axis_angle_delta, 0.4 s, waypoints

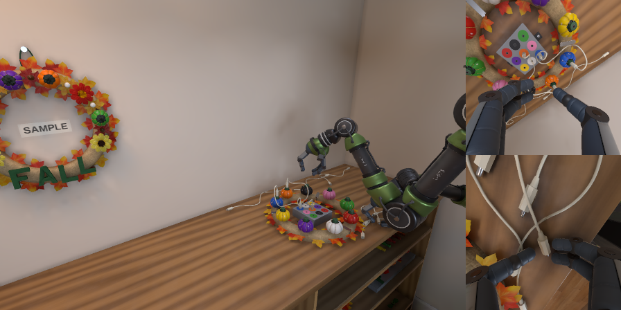R 353 78 0, 3 2 -100, -87 -48 -4, 22, tips 0 -20 129, 12 20 131, -12 18 131. L 567 288 233, 32 -1 -95, 67 71 22, 30, tips 0 24 145, 12 -23 146, -12 -23 147. Base. Camera -94 1071 630, 81 -49 -31, -53 -85 -3

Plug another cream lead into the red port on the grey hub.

right position: 0.2 -0.4 0.0; rotation: -0.88 -0.47 0.00 10.0; gripper: 0.6; thumb: 0.0 0.8 0.0; index: 0.0 -0.9 0.0; middle: 0.0 -0.9 0.0
left position: 0.0 0.0 0.0; rotation: -0.61 -0.56 0.57 0.2; gripper: 3.1; thumb: 0.0 0.1 0.0; index: 0.0 0.0 0.0; middle: 0.0 0.0 0.0
base: 0.0 0.0 0.0
